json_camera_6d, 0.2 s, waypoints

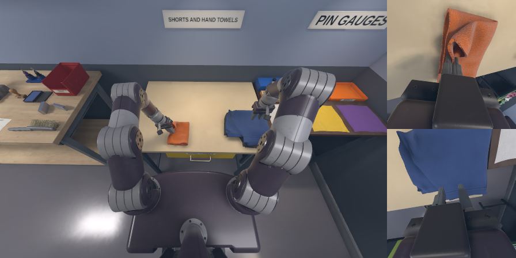R 375 -71 772, 5 46 89, 100 -3 -4, 33. L -147 15 882, 38 50 77, 92 -14 -37, 5. Base. Head 0 58. Camera 1592, 0 -53 -85
{"right": {"position": [0.375, -0.071, 0.772], "rotation": [-0.007, -0.890, 0.456, 0.999, -0.031, -0.044], "gripper": 0.033}, "left": {"position": [-0.147, 0.015, 0.882], "rotation": [0.079, -0.854, 0.515, 0.920, -0.136, -0.367], "gripper": 0.005}, "base": [0.000, 0.000, 0.000], "head": [-0.001, 1.011]}

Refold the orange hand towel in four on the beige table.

{"right": {"position": [0.375, -0.071, 0.772], "rotation": [-0.007, -0.890, 0.457, 0.999, -0.031, -0.044], "gripper": 0.033}, "left": {"position": [-0.148, 0.015, 0.882], "rotation": [0.080, -0.853, 0.516, 0.921, -0.134, -0.365], "gripper": 0.000}, "base": [0.000, 0.000, 0.000], "head": [-0.001, 1.011]}
